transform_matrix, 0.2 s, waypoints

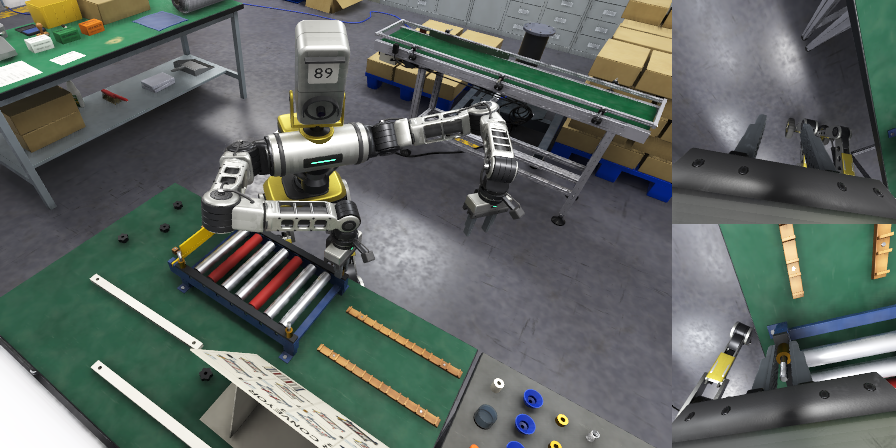R 386 -28 99, 0 0 -100, 62 -78 0, 17. L 416 356 187, 0 0 -100, 0 -100 0, 48. Base. Camera 1043 -304 997, -66 25 -71, 31 95 5
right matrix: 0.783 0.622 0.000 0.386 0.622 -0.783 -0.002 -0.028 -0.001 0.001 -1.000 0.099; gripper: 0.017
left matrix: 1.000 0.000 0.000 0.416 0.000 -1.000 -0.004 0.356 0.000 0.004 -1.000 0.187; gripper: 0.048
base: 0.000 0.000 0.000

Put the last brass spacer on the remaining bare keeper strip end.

right matrix: 0.783 0.622 0.000 0.386 0.622 -0.783 -0.002 -0.028 -0.001 0.002 -1.000 0.096; gripper: 0.000
